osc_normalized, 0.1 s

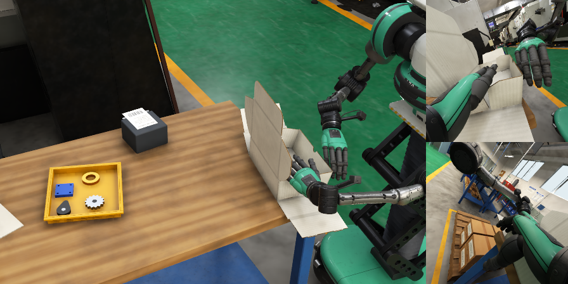R 375 61 873, 15 40 -90, 31 85 43, 88, tips 15 -5 125, 21 99 125, 4 98 126, -12 99 122, -26 96 107. L 502 100 873, -28 -46 -85, -17 89 -42, 30, tips 56 -104 74, 27 -144 97, 4 -154 102, -18 -145 97, -40 -123 85. Base. Camera 1253 1246 1973, -29 -76 -57, -94 34 2

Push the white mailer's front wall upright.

[0.029, -0.005, 0.011, 0.000, 0.000, 0.000, -0.85, 0.000, 0.000, 0.000, 0.000, 0.000, 0.000, 0.000, 0.000, 0.000, 0.000, 0.000, 0.000, 0.000, 0.000, 0.000, 0.000, 0.000, 0.000, 0.000, 0.000, 0.000, 0.38, 0.000, 0.000, 0.000, 0.000, 0.000, 0.000, 0.000, 0.000, 0.000, 0.000, 0.000, 0.000, 0.000, 0.000, 0.000, 0.000, 0.000, 0.000]
